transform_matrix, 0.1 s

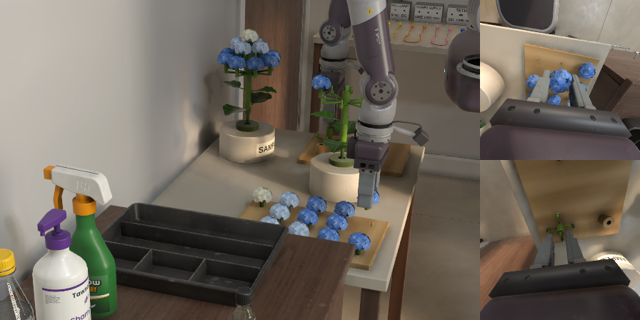R 441 -282 806, -1 0 -100, 0 100 0, 26. L 261 239 823, 1 1 -100, 4 100 1, 39. Base. Camera 88 1640 1446, 28 -89 -37, -95 -30 2
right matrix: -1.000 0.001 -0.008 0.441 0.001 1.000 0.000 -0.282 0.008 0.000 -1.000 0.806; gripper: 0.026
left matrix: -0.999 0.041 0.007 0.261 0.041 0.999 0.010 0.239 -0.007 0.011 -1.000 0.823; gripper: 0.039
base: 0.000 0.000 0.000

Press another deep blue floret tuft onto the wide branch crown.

right matrix: -1.000 0.001 -0.007 0.441 0.001 1.000 0.000 -0.282 0.007 0.000 -1.000 0.806
left matrix: -0.999 0.041 0.002 0.272 0.041 0.999 0.008 0.218 -0.001 0.008 -1.000 0.856; gripper: 0.029
